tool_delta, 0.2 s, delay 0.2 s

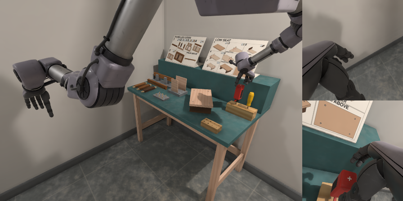R 623 430 1017, -7 99 14, 93 1 36, 75, tips 15 2 124, 25 91 125, 5 92 125, -11 40 66, -27 38 59. L -475 334 579, 0 100 0, 70 0 -72, 96, tips 15 12 123, 26 -105 124, 5 -106 125, -16 -106 122, -40 -102 103. Base. Camera 669, -2 47 88, 100 4 0

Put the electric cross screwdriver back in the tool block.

R504499471500500500501t500500500i500500500m500501500r500500500l500500499 L500500500500500500500 B500500500
